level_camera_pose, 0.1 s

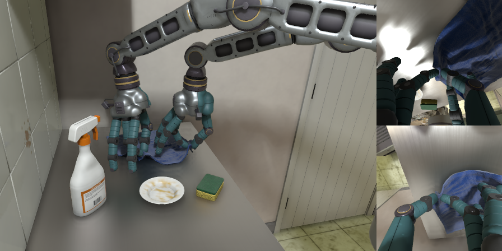R 32 496 985, -2 100 9, -99 -1 -16, 4, tips 0 -18 231, 37 125 232, 0 14 232, -37 125 232. L -148 495 912, 18 98 -7, 35 0 94, 3, tips 0 19 231, 37 -124 232, 0 -12 232, -37 -124 232. Camera 553, 2 39 92, 100 -5 0
R508624496498600509401499484004t500500500i500500500m500500500r500500500 L463624478518598493535500594003t500500500i500500500m500500500r500500500

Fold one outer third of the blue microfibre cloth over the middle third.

R510624494498600509401499484000t500505498m500494498 L464624476518598493535500594000t500495498m500506498r500499500
